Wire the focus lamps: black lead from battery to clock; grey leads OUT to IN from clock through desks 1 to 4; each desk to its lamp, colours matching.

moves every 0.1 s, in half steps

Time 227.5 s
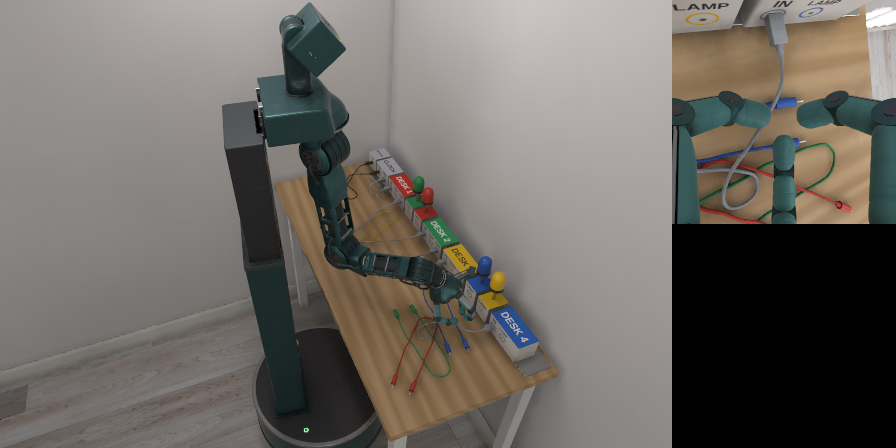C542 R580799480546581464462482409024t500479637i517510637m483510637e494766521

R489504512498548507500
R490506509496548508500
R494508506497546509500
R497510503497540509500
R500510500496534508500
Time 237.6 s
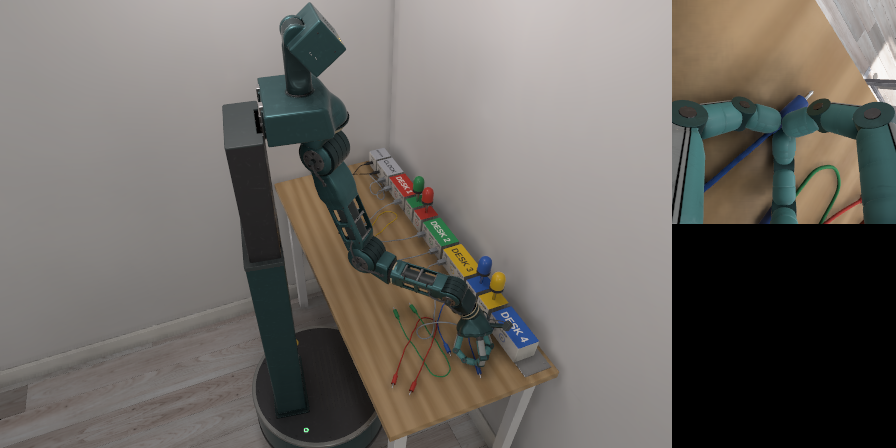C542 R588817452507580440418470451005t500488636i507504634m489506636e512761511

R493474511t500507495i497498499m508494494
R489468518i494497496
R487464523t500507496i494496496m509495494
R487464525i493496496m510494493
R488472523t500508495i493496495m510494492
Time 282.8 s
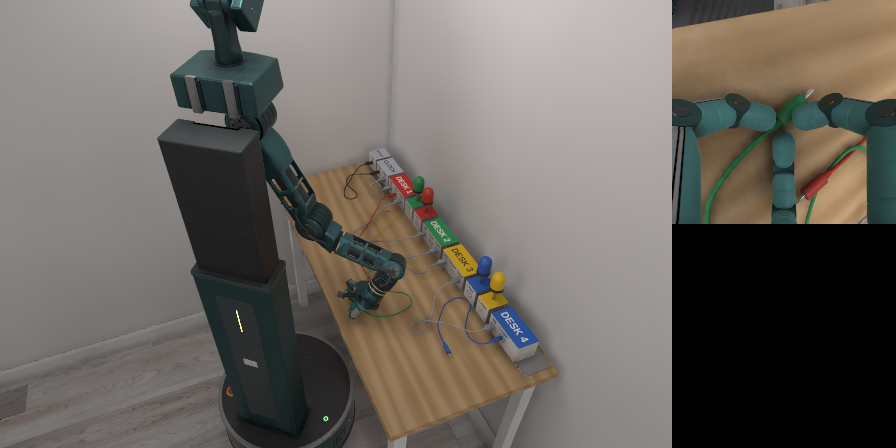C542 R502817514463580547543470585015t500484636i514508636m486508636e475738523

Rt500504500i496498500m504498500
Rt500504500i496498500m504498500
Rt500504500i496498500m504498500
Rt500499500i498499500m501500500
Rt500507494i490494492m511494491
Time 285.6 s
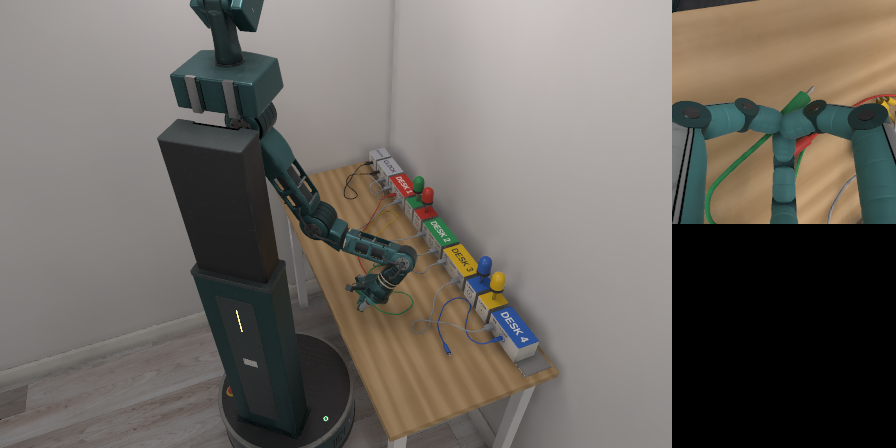C542 R508806511463580547543470585001t500490637i505503634m491505637e478736521

hold
Rm522487479
hold
Rt500517486
Rm522487478
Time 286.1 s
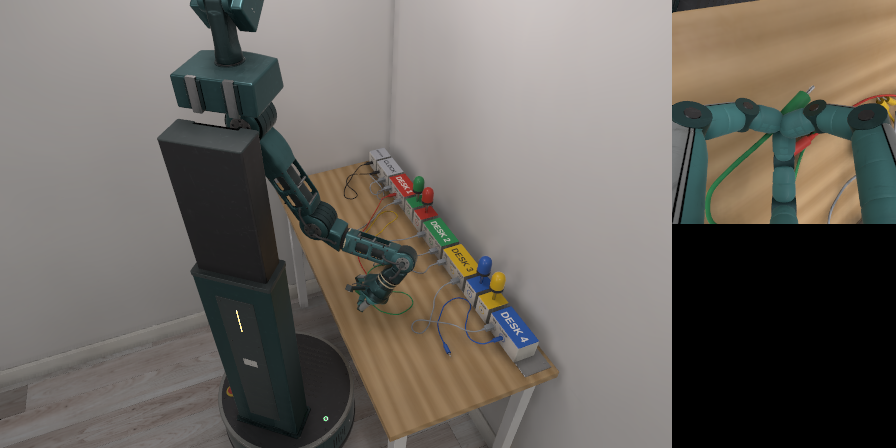C542 R508806511463580547543470585000t500490637i504503634m491505638e478736521

hold
hold
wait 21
R503490495500500494500
R507478489502500487500
R513464483503500478500
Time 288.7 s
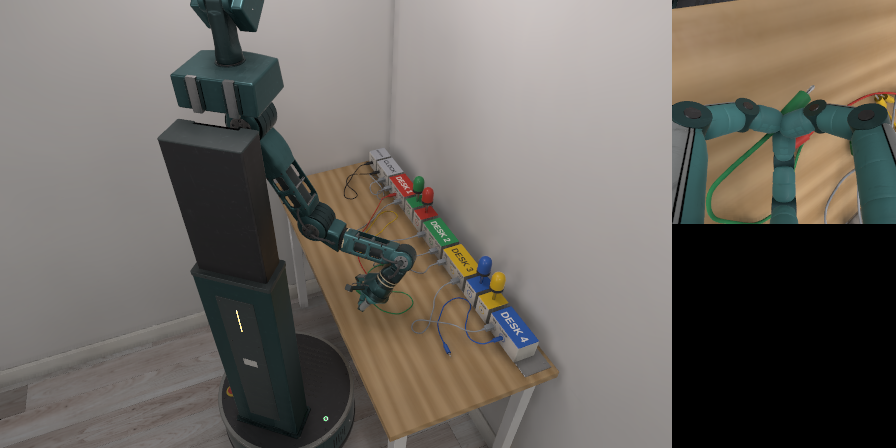C542 R509804510466581548541467585000t500490637i505503634m491505638e476737521

R516454478503498472500
R522436470503496463500
R526424462500496456500t500518485i482489482m523487476
R532412456497496453500t500520483i479488479m525485473
R535404451496498449500t500522480i478487475m527484469
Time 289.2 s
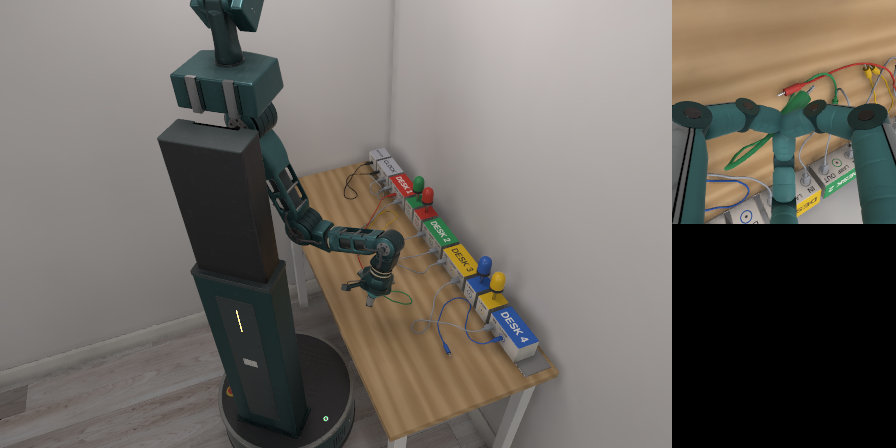C542 R516787501494588548525455586000t500490637i505503634m491505638e467741520

R536396448494498449500t500523479i477486473m528484467
R536392448490500451500
R536388448489502453500
R534386449489504453500
R532382450490506455500
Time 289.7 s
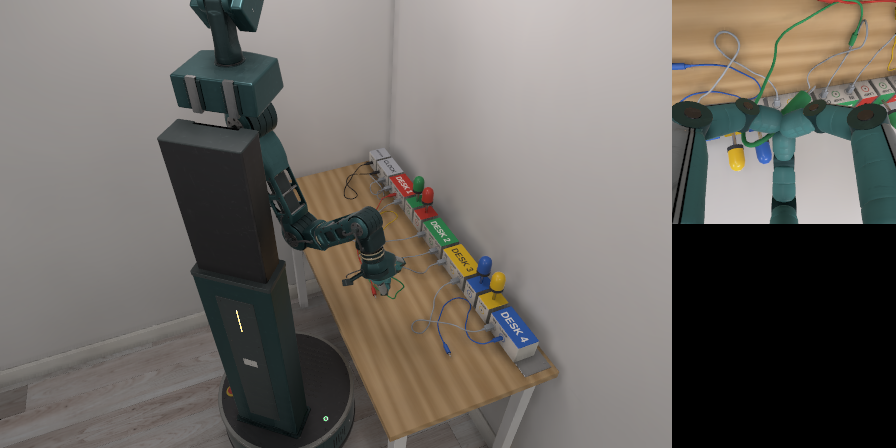C542 R527759488534585540505456590000t500490637i504503634m491505638e466740514

R530382450490508457500
R529380453493512458500
R527378453495514458500
R526378456499518458500
R523380461504520459500
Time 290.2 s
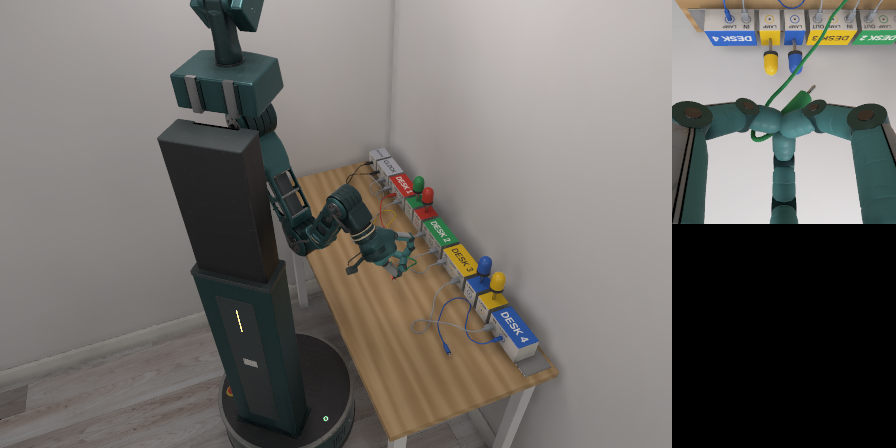C542 R535727475567568529500461592000t500490637i504503634m491505638e470734503

R522386472510524459500
R522398484516526459500
R523432505526530464500
R521468527537530471500
R520510550546530481500
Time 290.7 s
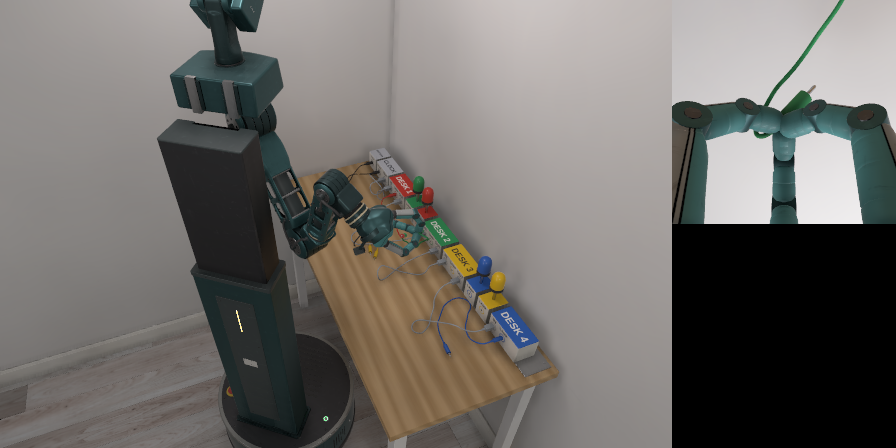C542 R542704473591538518507444582000t500490637i504503634m491505638e472732499

R517544566549528488500
R514568575549524497500
R509580581547522504500
R508586584547520508500
R506590582546518512500
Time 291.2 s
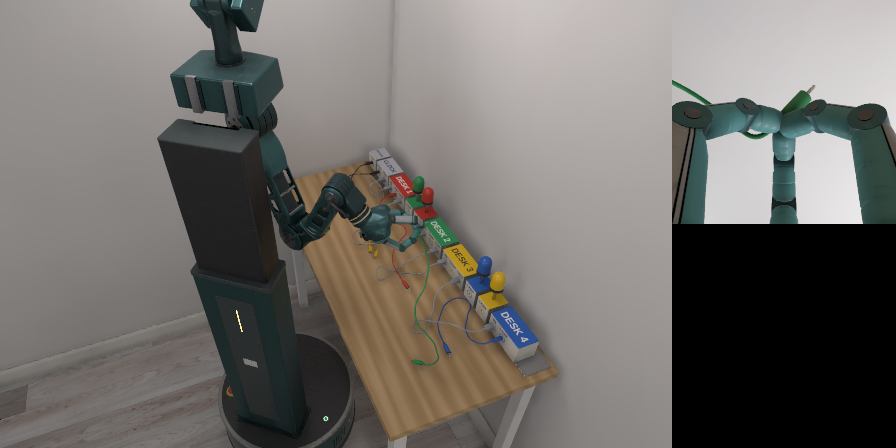C542 R546721492595529511521415548000t500490637i504503634m491505638e463742518

R504592583545516515500
R504592583541516516500
R503594581540516519500
R501594582538516521500
R501596582537514522500
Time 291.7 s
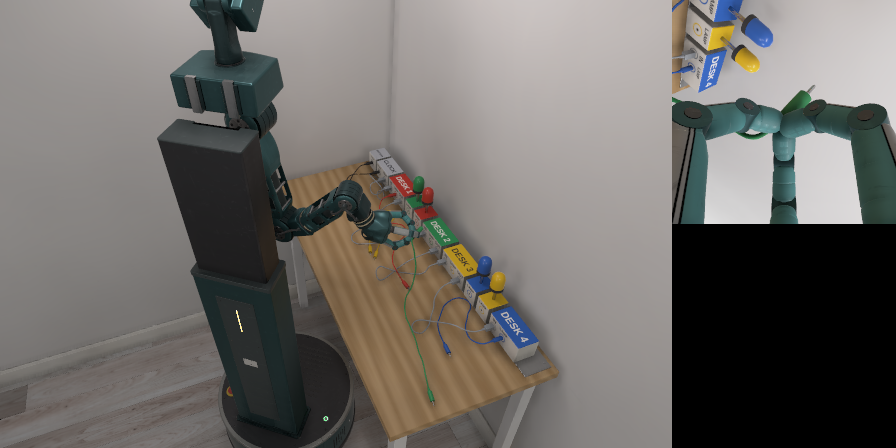C542 R546746514591540510539408510000t500490637i504503634m491505638e452746530

R501596582537514524500
R503596581537516524500
R504596583535516524500
R504598583535516524500
R503598581536516526500
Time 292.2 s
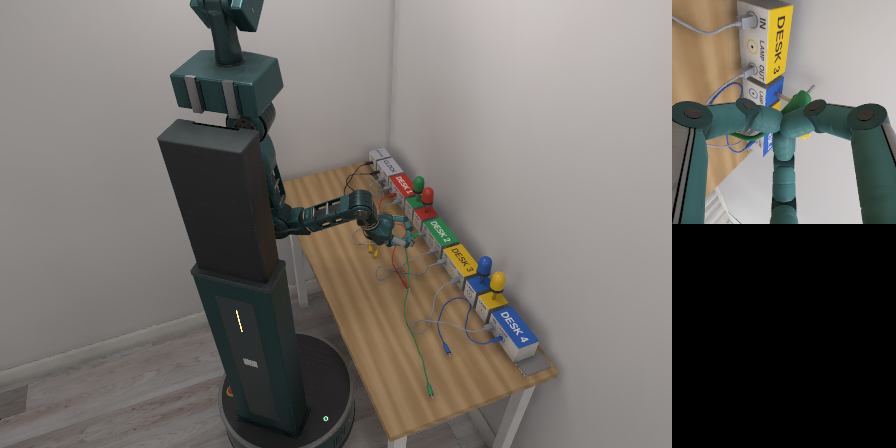C542 R547772536583555512556421475000t500490637i504503634m491505638e447746534

R505596580536516526500
R509594579534518527500
R512594576534518527500
R515590571533518525500
R515580560531518524500
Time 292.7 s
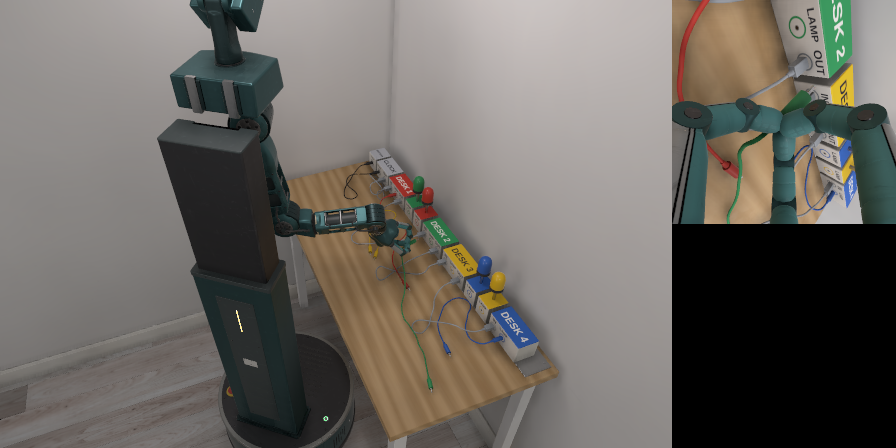C542 R549797556570569518565448444000t500490637i504503634m491505638e453746535

R516566549526518521500
R516548535519514515500
R512532524514510510500
R506516511
R501504504t500520482i479488478m526485472
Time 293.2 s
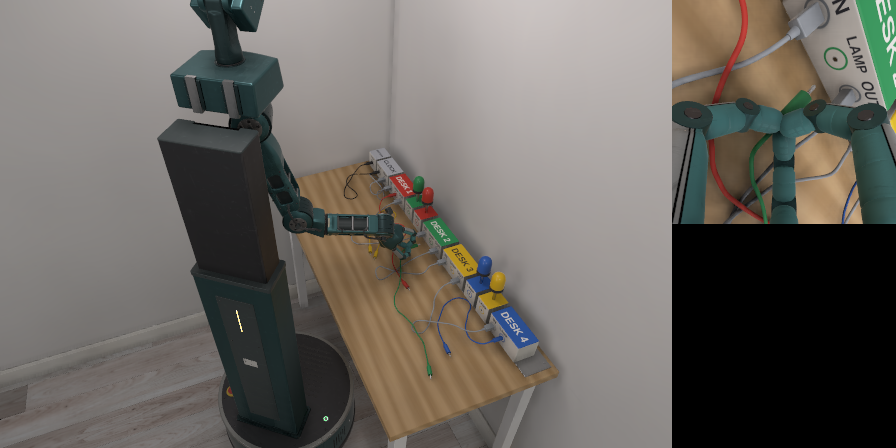C542 R551809565564574522563466430000t500490637i505503634m491505638e462744537

R500500500t500517486i482490483m522487478
hold
hold
hold
hold
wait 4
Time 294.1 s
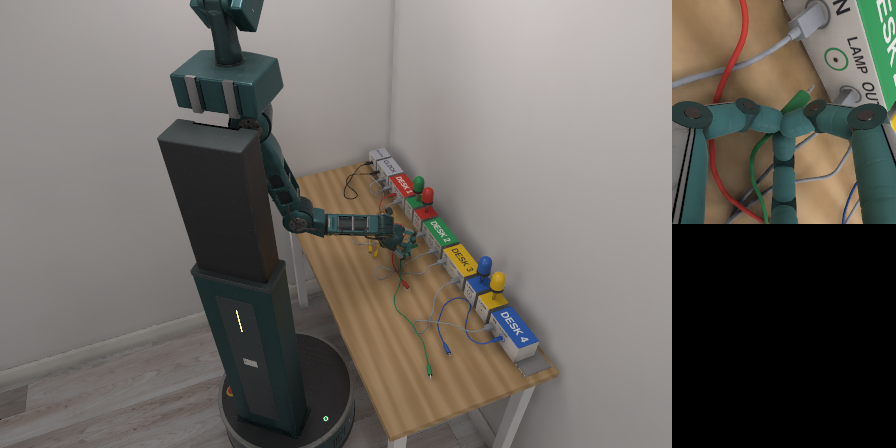C542 R551809565564574522563466431000t500490638i505503635m491505638e462744537

hold
hold
hold
hold
hold
Rt500518485
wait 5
R514500506501502502500
R531500511
R540500514501502502500
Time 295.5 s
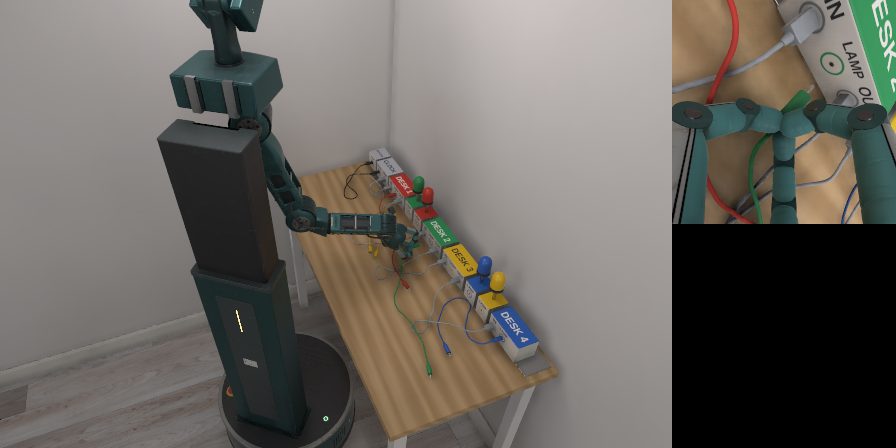C542 R554809566563574521563467430000t500490638i505503635m491505638e466743537

R536502514
R529500512
R520500508
R517498507
R514498506
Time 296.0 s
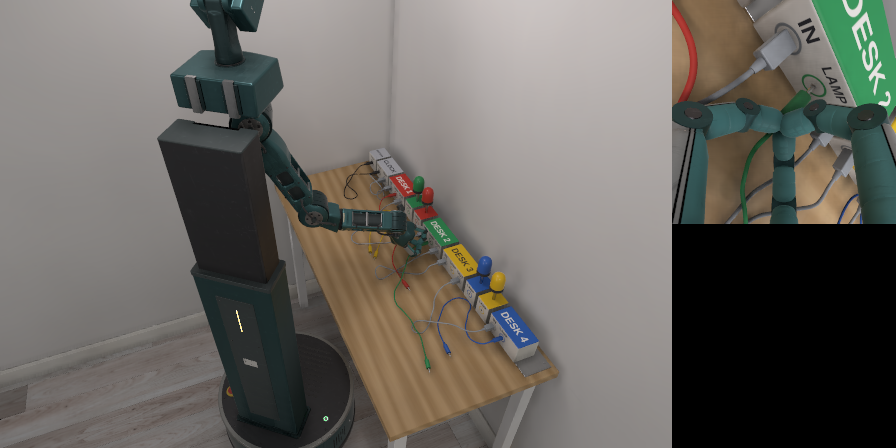C542 R561810569563575521563467430000t500490638i505503635m491505638e474739538

hold
R507500502t500520483i480488479m525486474
Rt500521481i478487476m527485470
Rt500523478i476486472m528484466
R503498501
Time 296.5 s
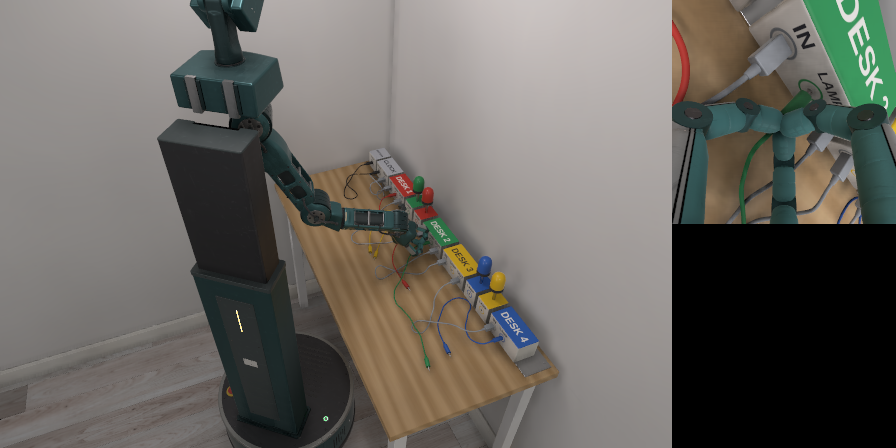C542 R562810569563575521563467430000t500490638i505503635m491505638e475739539

Rt500523479
Rt500521481i478487476m527485470
Rt500523479i476486473m528484467
hold
hold
Ri476486472
R502500499
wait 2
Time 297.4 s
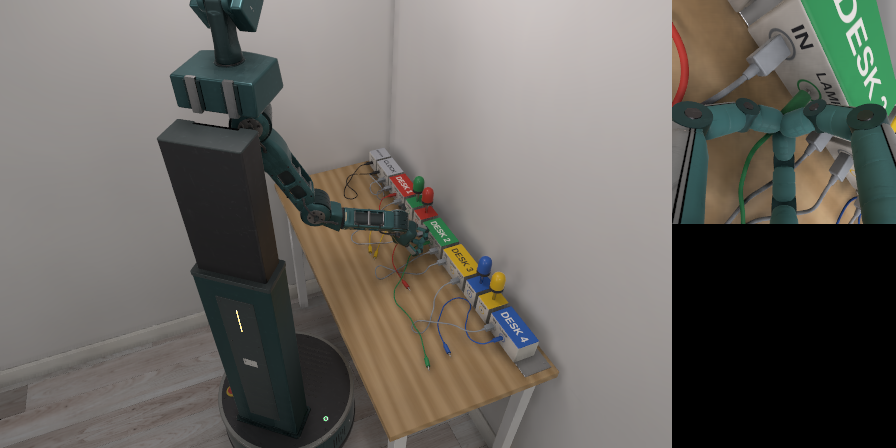C542 R562810569563575521563467430000t500490638i505503635m491505638e475739539

hold
hold
R509498503
R516496505
R521494508
R528492510
